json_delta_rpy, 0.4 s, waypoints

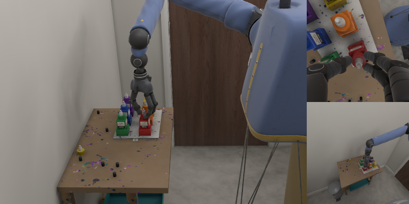R 617 -149 123, 0 1 -100, -89 47 0, 24, tips 0 -24 176, 15 22 177, -15 23 178. Base. Camera 412 1325 946, 9 -88 -46, -100 -7 -6

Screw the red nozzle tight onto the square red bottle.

{"arm": {"position": {"x": -1.4, "y": -0.9, "z": -4.3}, "rotation": {"roll": -0.3, "pitch": 0.2, "yaw": -46.4}, "grip": 0.06, "thumb": {"thumb_x": 0.0, "thumb_y": 12.4, "thumb_z": -4.2}, "index": {"index_x": 0.0, "index_y": -9.5, "index_z": -2.7}, "middle": {"middle_x": 0.0, "middle_y": -10.8, "middle_z": -3.1}}}
